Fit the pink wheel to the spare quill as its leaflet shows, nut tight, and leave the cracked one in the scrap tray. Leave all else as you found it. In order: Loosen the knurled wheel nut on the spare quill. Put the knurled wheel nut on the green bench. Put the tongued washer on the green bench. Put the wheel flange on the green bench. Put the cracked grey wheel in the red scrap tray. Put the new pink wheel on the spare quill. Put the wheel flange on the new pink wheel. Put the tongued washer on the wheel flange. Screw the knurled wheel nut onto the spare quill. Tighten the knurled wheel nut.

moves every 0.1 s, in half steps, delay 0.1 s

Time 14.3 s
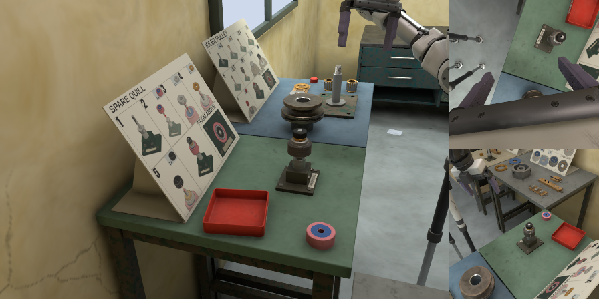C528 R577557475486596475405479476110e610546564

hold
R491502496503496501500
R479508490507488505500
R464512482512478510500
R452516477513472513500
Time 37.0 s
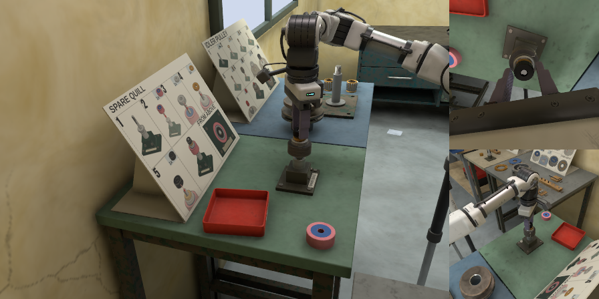C528 R538601457500600500506500600039e576556537

R500500500500614500500e515460499
R500500500500614500500
R500500500500616500500e504490500
R500500500500616500500
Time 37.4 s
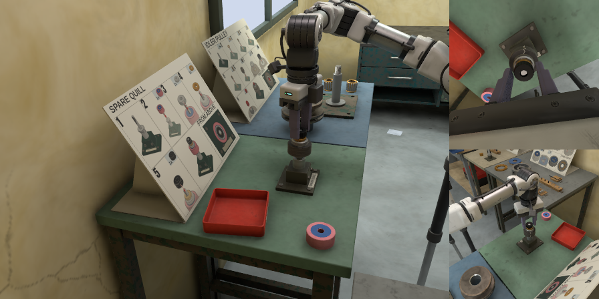C528 R538601457500600500577500563039e579551537

R500500500500616500500e499504503
R500498500500614500500
R500500500500614500500e501498502
R500500500500616500500e498506501
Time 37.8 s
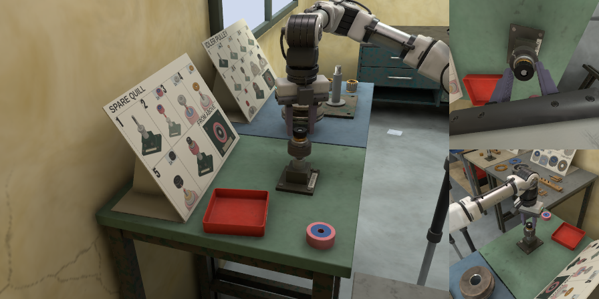C528 R538601457500600500599500486039e579550537

R500500500500616500500
R500500500500614500500e498506501
R500500500500614500500
R500502500500616500500e500502500
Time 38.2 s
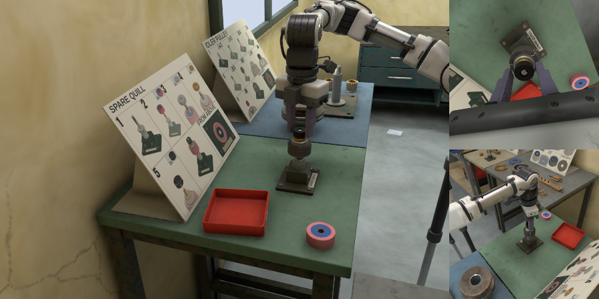C528 R538600457500600500556500417039e579551537

R500500500500616500500e500500500
R500500500500614500500
R500500500500614500500e498504501
R500500500500616500500
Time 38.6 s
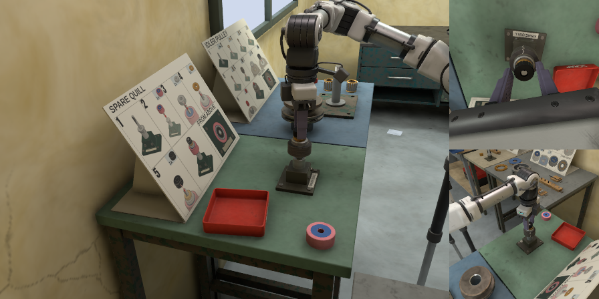C528 R538601457500600500477500403039e579550537

R500500500500616500500e498506501
R500498500501616502500
R500500500500614500500
R500500500500614500500e501500502
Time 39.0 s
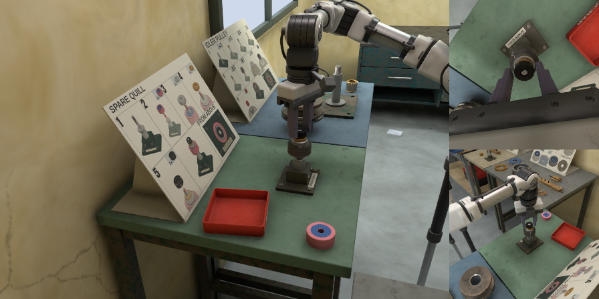C528 R538601457500600500413500452039e579549537

R498500501500608500500
R500502500500570500500
hold
hold
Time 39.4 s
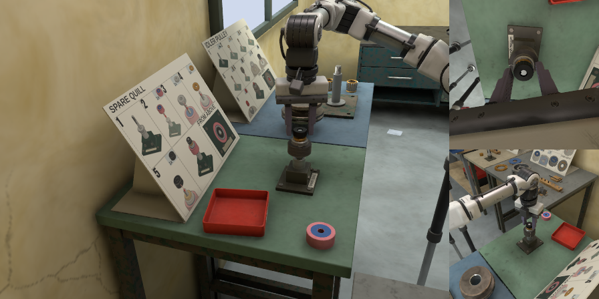C528 R538601457500600500401500511039e579549537

R500500500500500500461
hold
hold
hold
hold
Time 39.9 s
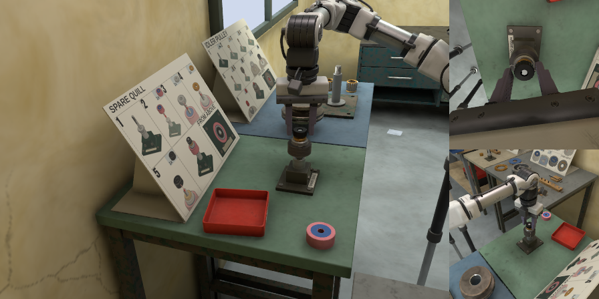C528 R538601457500600500401500511031e579548537

hold
R500500500500492500500
R500500500500454500500
R500500500500412500500
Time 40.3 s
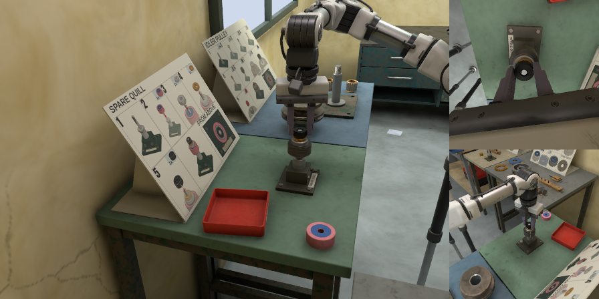C528 R538601457500600500400500499030e579550537

R499500498500390500500e487532502
R499498498500386500500
R502498499500384500500
R502498499500384500500e489534501
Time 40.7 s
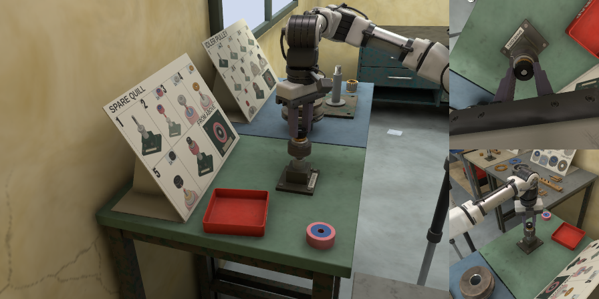C528 R538601457500600500432500427030e576557537

R502498499499384498500e491526500
R502498499499384498500e500500500
R502498499500384500500e502494499
R502498499500386500500
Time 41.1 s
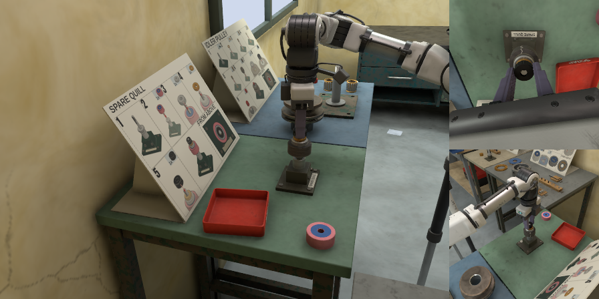C528 R538601457500600500498500400030e575560537

R502498499500386500500e500498500
R502498499502384499500e502492499
R503498501502384499500e497506499
R501498502502384499500e500498500
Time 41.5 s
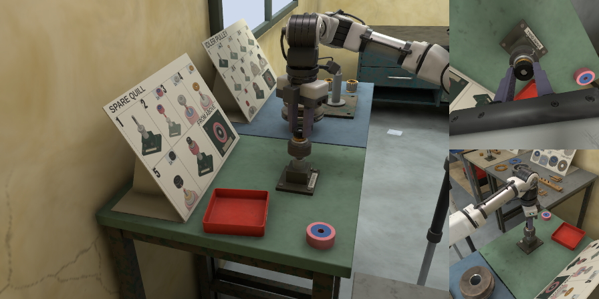C528 R538601457500600500579500439030e575561537

R501498502502384499500e502492499
R501498502500386500500e499500498
R500498500500386500500e502494499
R500498500500384500500e499498498
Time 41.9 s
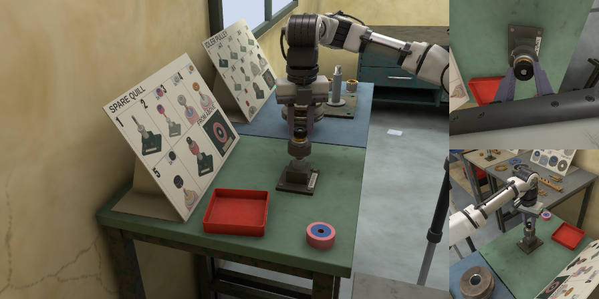C528 R538600457500600500599500517030e575560537

R500498500500384500500e497506499
R500498500502384499500e500498500
R500498500500386500500e499500498
R500498500500386500500e499502498
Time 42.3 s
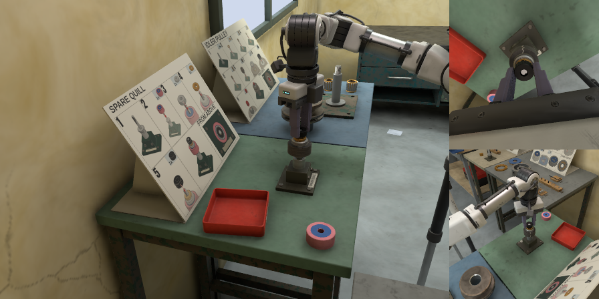C528 R538600457500600500554500584030e575560537

R498498501500384500500e502494499
R500498500500384500500e500500500
R500498500500384500500e500498500
R500498500500384500500e502492499
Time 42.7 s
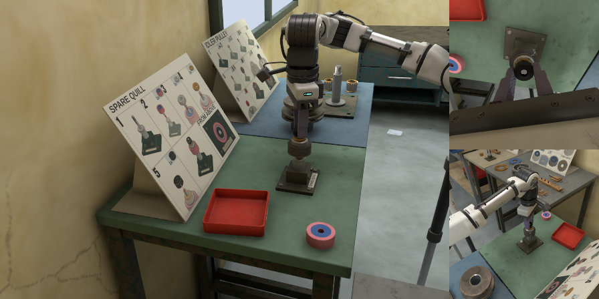C528 R538600457500600500474500597030e575560537

R500498500500386500500e499502498
R500498500500392500500
R499498498500430500500
Re497504499
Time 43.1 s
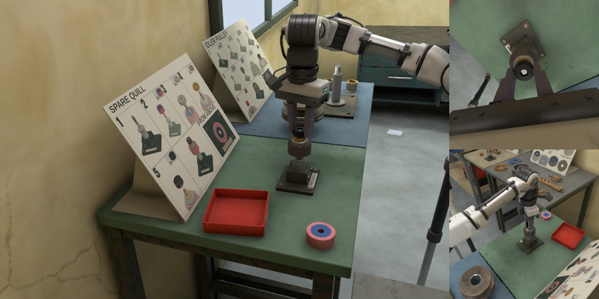C528 R538600457500600500418500557030e574563537

hold
hold
R500500500500500500510
R499500498500500500509
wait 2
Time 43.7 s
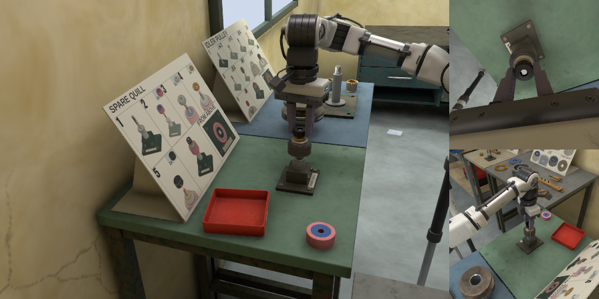C528 R538600457500600500417500555030e574563537

R500500500
hold
R501500502500508500500
R500500500501546502500e505486502
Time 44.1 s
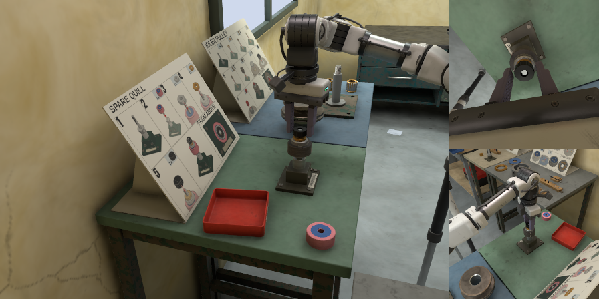C528 R538600457500600500417500556039e574562537

R500500500501588502500e510472502
R500498500500610500500
R500500500498616501500e511472504
R500500500498616501500e513468503
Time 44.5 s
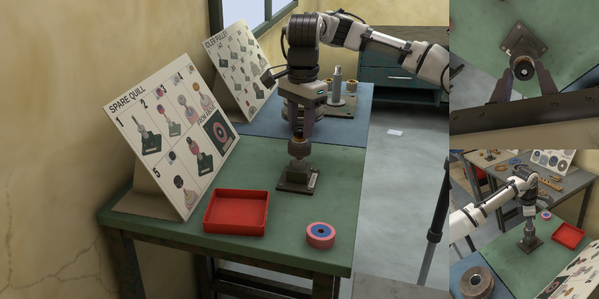C528 R538600457500600500465500594039e576557537

R500500500500614500500e513464500
R500500500500614500500e514464497
R500500500500616500500e506482499
R501500502500616500500
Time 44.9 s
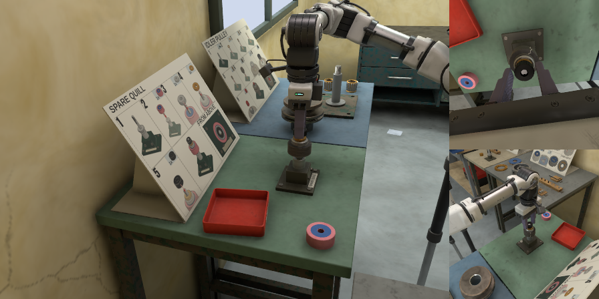C528 R538600457500600500545500589039e578551537

R500500500500614500500
R500500500500614500500e500504500
R500500500500616500500
R500500500500616500500e495516503
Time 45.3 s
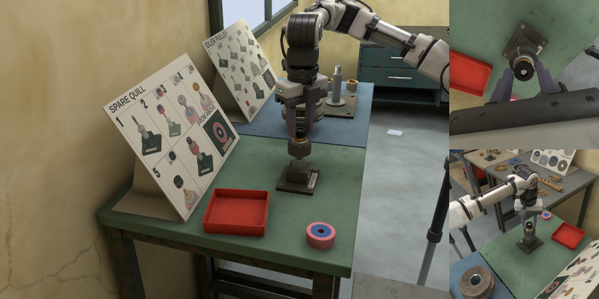C528 R538600457500600500596500527039e579550537

R500498500500616500500
R500500500498614501500e498504501
R498500501500614500500e501500502
R500500500500616500500
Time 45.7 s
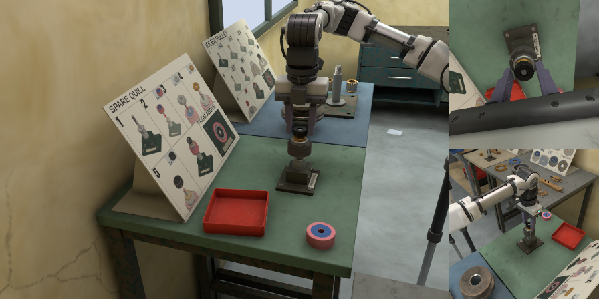C528 R538600457500600500585500447039e578551537

R500500500500616500500e500502500
R500500500500614500500
R500500500500614500500e500500500
R500500500500616500500e500498500
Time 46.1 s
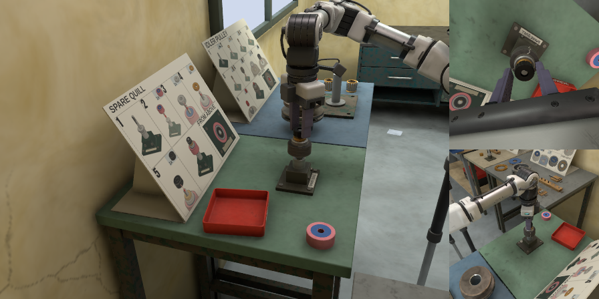C528 R538600457500600500518500402039e579550537

R502500499500616500500e498506501
R500500500500616500500e498504501
R500500500500614500500
R500500500500614500500e500498500
